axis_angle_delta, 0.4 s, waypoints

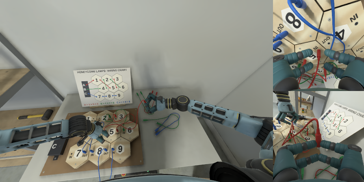R 456 -84 184, 30 90 -33, 94 -22 27, 5, tips 19 -10 108, 19 11 108, -19 5 107, -19 -5 107. L 337 188 74, 17 -17 -97, 71 71 -1, 23, tips 19 20 109, 19 -20 109, -19 -20 109, -19 20 109. Base. Head -5 48. Camera 132 -7 671, 67 -6 -74, -9 -100 0

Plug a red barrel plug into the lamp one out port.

right position: 0.0 0.0 0.0; gripper: 0.0; thumb: 0.0 0.7 -0.5; index: 0.0 -1.2 -1.0; middle: 0.0 -0.9 -0.8; ring: 0.0 0.9 -0.8
left position: 1.5 -3.2 9.3; rotation: -0.72 -0.45 -0.53 7.3; gripper: 2.3; thumb: 0.0 0.0 0.0; index: 0.0 0.0 0.0; middle: 0.0 0.0 0.0; ring: 0.0 0.0 0.0
base: 0.0 0.0 0.0
